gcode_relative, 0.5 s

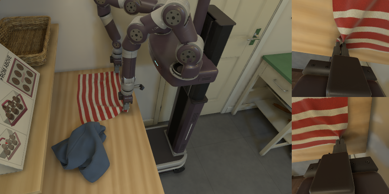R 307 -284 882, 6 0 -100, 0 -100 0, 2. L 301 58 881, 4 0 -100, 1 -100 0, 8. Base. Camera 432 806 1755, -22 -66 -72, -97 24 7

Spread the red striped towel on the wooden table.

T1 G91 G1 X-28.3 Y-0.7 Z-18.3 A-0.1 B2.8 C0.0 S4.9
T2 G91 G1 X-27.0 Y-1.3 Z-17.2 A0.3 B2.2 C0.0 S7.6
